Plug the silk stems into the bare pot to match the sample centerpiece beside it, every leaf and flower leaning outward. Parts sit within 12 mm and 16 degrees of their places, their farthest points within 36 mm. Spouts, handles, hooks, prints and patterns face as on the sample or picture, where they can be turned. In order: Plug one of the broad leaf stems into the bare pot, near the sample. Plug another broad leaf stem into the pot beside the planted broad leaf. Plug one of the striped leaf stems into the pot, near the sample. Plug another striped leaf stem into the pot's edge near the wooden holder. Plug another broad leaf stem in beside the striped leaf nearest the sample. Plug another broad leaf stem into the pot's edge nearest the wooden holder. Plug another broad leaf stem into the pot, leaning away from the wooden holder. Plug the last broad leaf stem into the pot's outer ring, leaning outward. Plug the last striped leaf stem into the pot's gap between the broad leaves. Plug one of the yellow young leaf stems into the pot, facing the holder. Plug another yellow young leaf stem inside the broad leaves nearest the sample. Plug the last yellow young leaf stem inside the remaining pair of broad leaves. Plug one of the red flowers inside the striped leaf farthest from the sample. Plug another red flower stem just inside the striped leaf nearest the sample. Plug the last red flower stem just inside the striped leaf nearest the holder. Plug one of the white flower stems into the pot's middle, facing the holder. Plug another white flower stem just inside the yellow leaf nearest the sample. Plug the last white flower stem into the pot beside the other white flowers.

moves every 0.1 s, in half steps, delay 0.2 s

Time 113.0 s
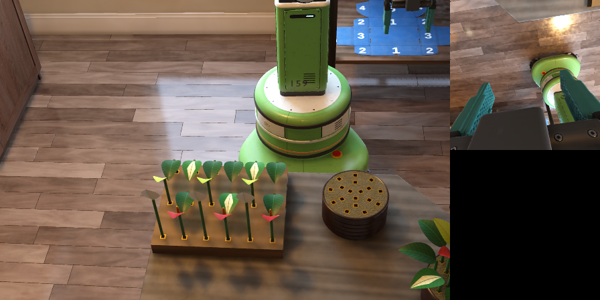C544 R591772627499600500400499508094e616733703

hold
R500496500
R500486500e500486500
R500470500e500470500
R498458501e500458500
R498450501e499454498
R500446500e499452498
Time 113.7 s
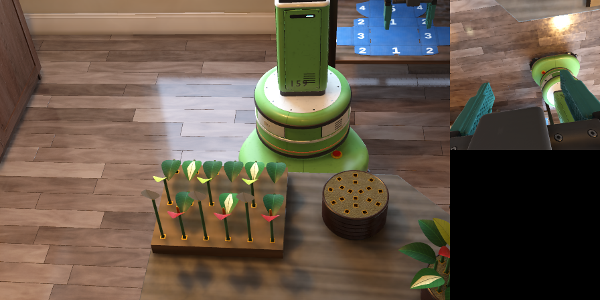C544 R591767627500600500400499508094e616729703

R500448500e499454498
R500456500e500456500
R500460500e500458500
R500460500e500460500
R500460500e500462500
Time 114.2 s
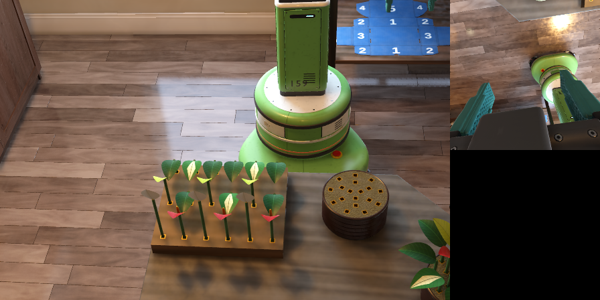C544 R591754627499600500400499508094e615717703

R500460500e500462500
R498462501e500462500
R498462501e501462502
R500464500e501462502
R501472502e503466501
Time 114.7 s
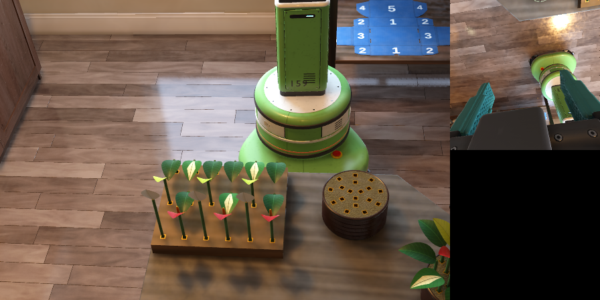C544 R591744627499600500400499508094e615706703

R501486502e503480501
R500496500
hold
hold
hold
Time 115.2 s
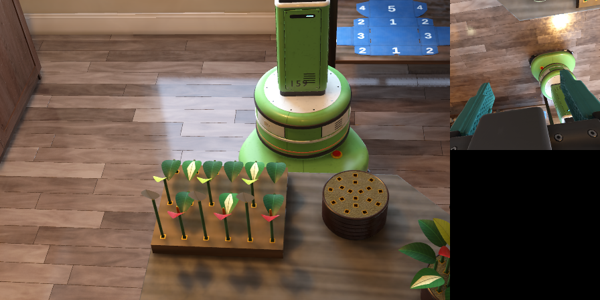C544 R591739627499600500400499508094e616700703

R505518497496496500500
R509542492492492498500
R516568488486486496500e512534521
R521586484484482496500e515544526
R523594484481480495500e516552528
R523596484479480496500e515556526
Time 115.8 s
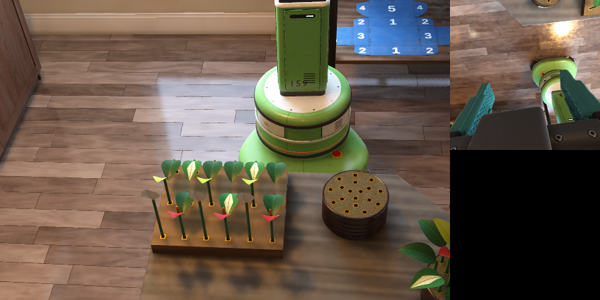C544 R593747625501600495400501502094e618704706

R523594484479480496500e513556527
R523594484481480495500e512558521
R523594484481480495500e509560516
R526594485481480495500e507560517
R526594485481480495500e507562519
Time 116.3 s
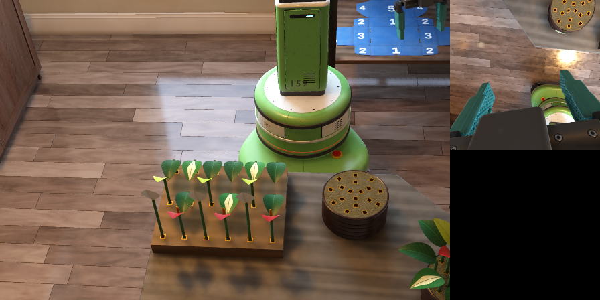C544 R599774621508597478402504482094e622719712

R524594486481482495500e504568514
R524592486481482495500e502572515
R526592485479480496500
R526594485479480496500e494580513
R525590488481480495500e491578512
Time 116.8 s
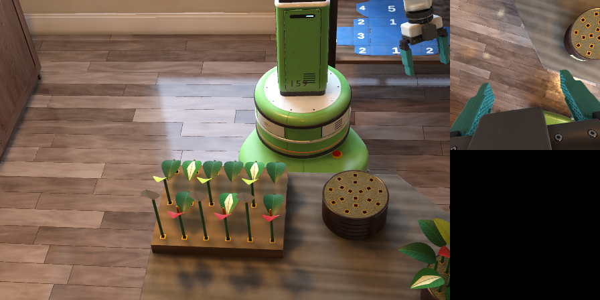C544 R606799617517591464407504464094e623737716

R521572492485484495500e490566510
R515552494489488497500e491548508
R508528498e494526501
hold
hold
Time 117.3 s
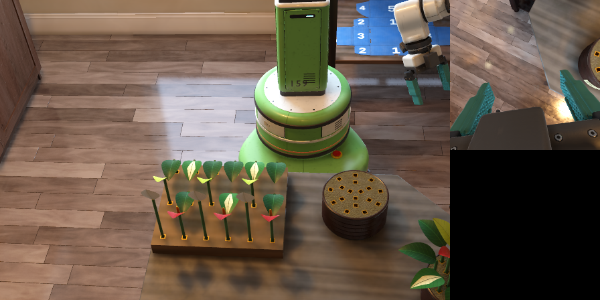C544 R612821614527584453414500450094e621756719

R500498500
B500499500
B501492499
B504479497
B506466495
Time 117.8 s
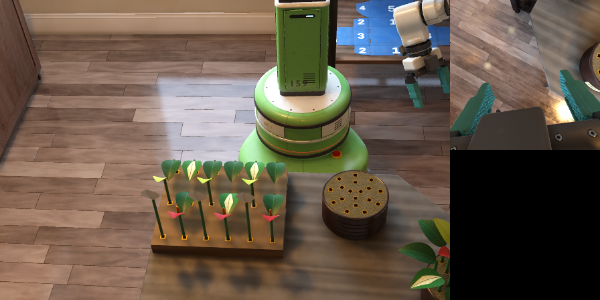C544 R612822614527584453414500449094e620757719

B507455494
B508447493
B509444493
B509446493
B508451493
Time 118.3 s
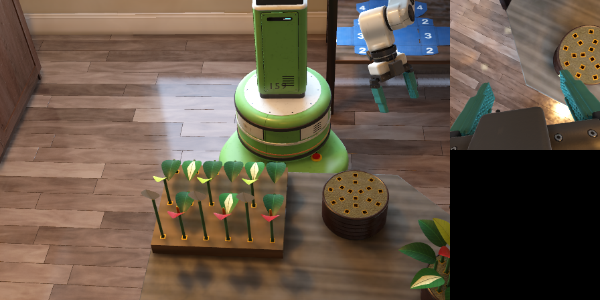C544 R584822610526584453413500451094e598757716

B506460494
B505472496
B502486498
hold
hold
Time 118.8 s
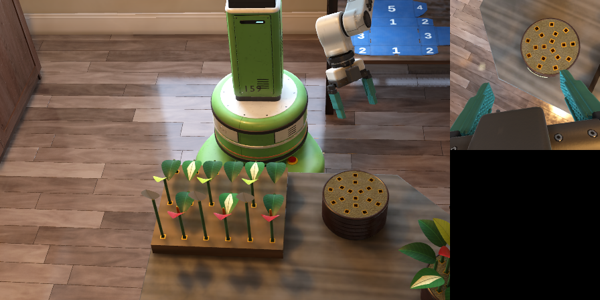C544 R559822608526584452412500453094e572757712

hold
hold
hold
R481510504503506501460
R459524510504512502460
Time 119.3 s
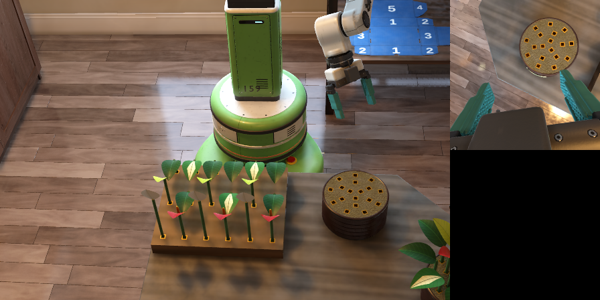C544 R558822608525584452412500453094e571757712

R440536512506518503460
R429544513506522503500
R418552517508526502500e498518480
R412558519509528504460
R407562519511528503460
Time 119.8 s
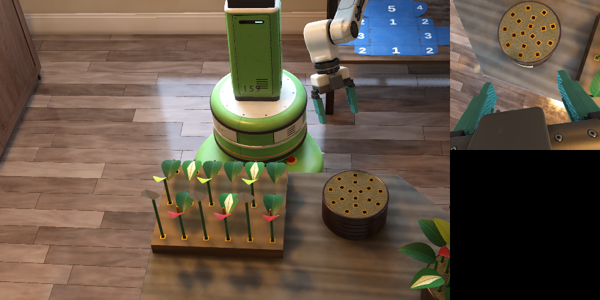C544 R545830610517587453406500467083e571761711

R405564520511530503460
R407566519513530502462
R411568514512528500500
R416568511510526501500
R425566511508524502500
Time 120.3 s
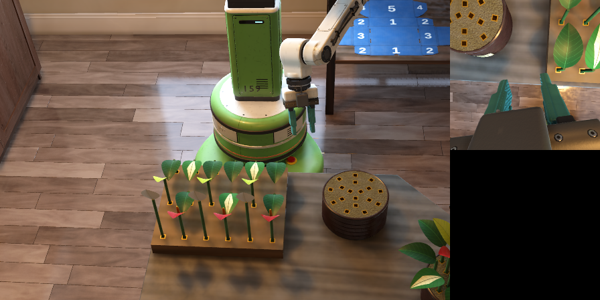C544 R520848615503591459400500493038e569769702

R437564506507520500500
R451560498506516499500e481534455
R472554491e485528465
R490548487
R497536488
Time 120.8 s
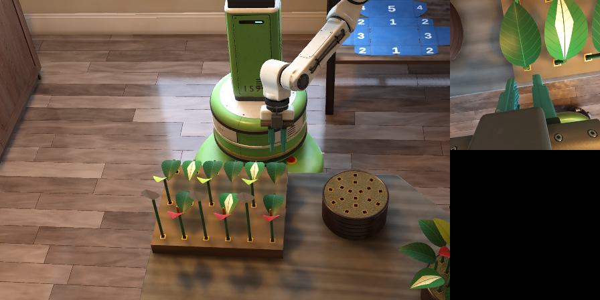C544 R503865616496594466401500512022e564780690

R499524491
hold
R500502500
R500500500
hold
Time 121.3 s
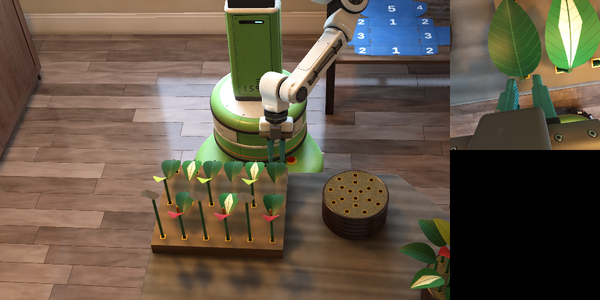C544 R502872614496594466401500512022e562785686

hold
R501506497
R501514495
R500520493
R499520494
R500516496
R500510496
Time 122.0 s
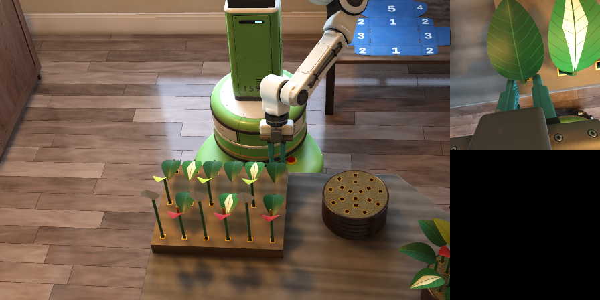C544 R503875613496594466401500512022e561786686

hold
R500500500
R500498500500500500478
hold
R500500500
hold
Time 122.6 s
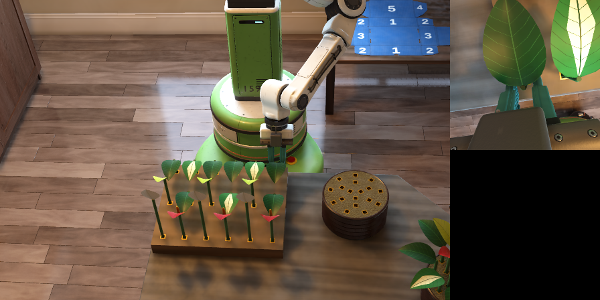C544 R502878612496594466401500512022e560788685

hold
hold
R500498500
R500488500
R500476500
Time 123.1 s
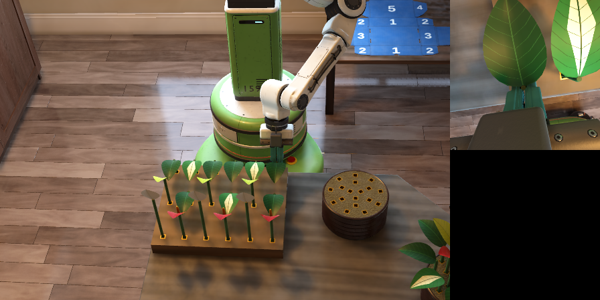C544 R503878612496594466401500512007e560788685

R500462500
R500450500
R499440498
R502434496
R514436485500498500500
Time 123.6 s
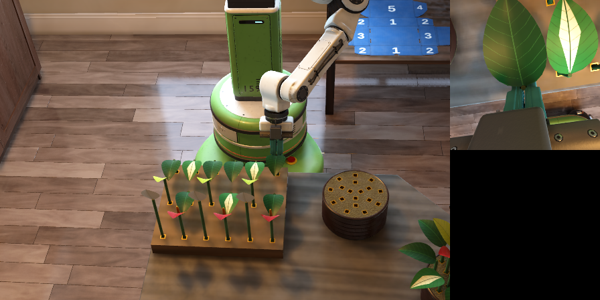C544 R503868612496594466401500512007e562784685

R531444470498494501500
R546452455498492501500
R559458443498490501500
R569464435498488501500e510462478
R575468429497488499500
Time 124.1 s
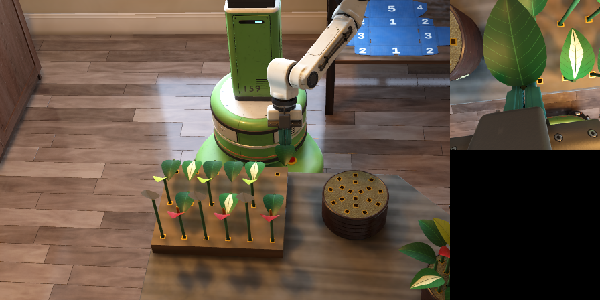C544 R510853605497594465400500507007e566775684

R579474425497486499500
R581480424497486499500
R583484424497486499500
R583488424497484499500
R581492424497484499500e491494461
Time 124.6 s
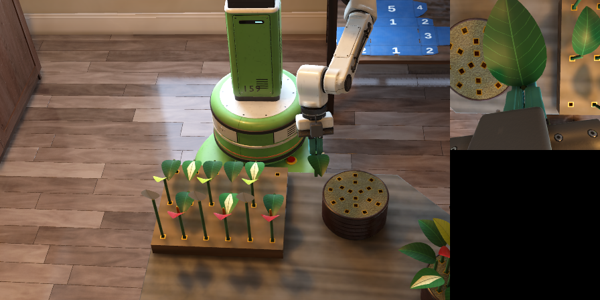C544 R531846585501593464400500495007e567768677

R576496428497486499500e488496456
R572500433497488499500e485500458
R565504440497490499500e483506462
R553510451497492499500e483508462
R539514464497492499500
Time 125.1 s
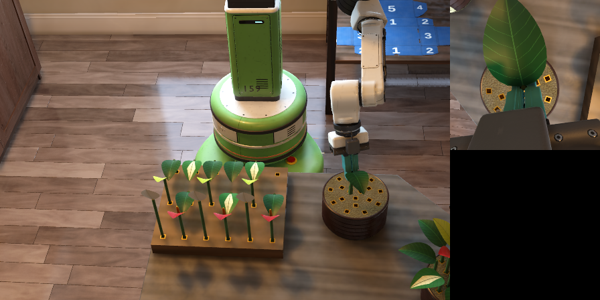C544 R552845566506593463402499482007e565767666

R521518481
R506518494
R500512500
hold
hold
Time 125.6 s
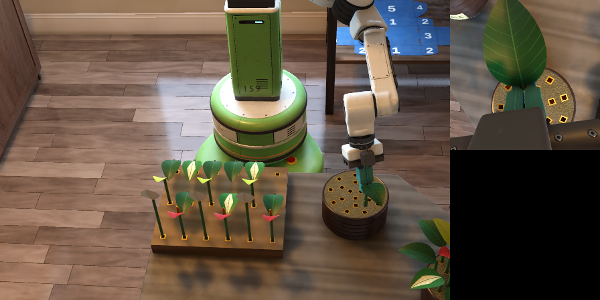C544 R559850559508592462402499478007e561770660

hold
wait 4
R498512501
R498526501
R497528499
R498518501501500497500
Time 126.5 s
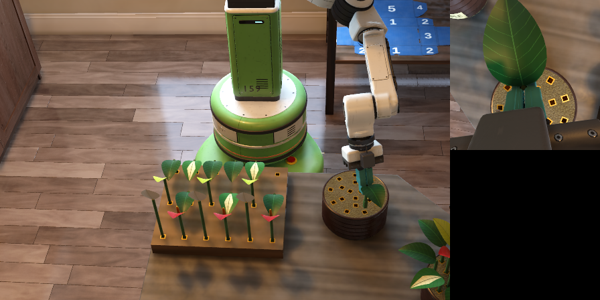C544 R559851559508592462402499478007e561771660

R501512502
R500508500500500500500
R500506500
hold
R499502503
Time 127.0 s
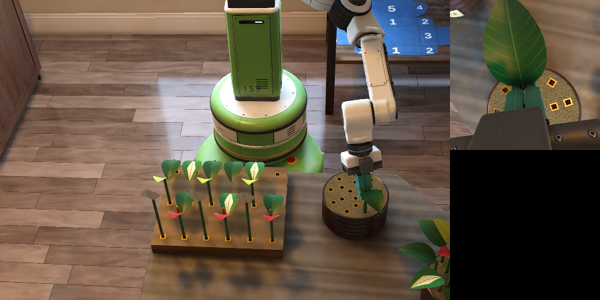C544 R558856559509592461402500478007e559774659

hold
R499504503
R499512503
R499524503
R499530503503496501500
R498534504503490501500
R497530502503484501500
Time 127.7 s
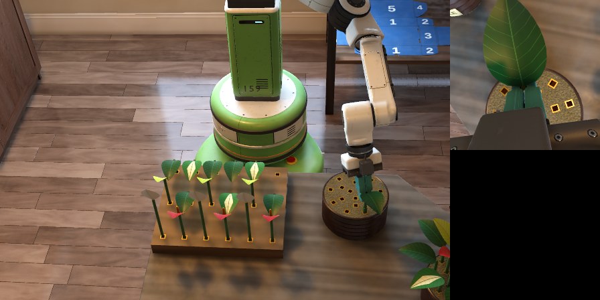C544 R559858559509592461402500478007e558775659

R498524501503480501500e491502484
R498520501503480501500
R498518501502482499500
R498514501502488499500
hold
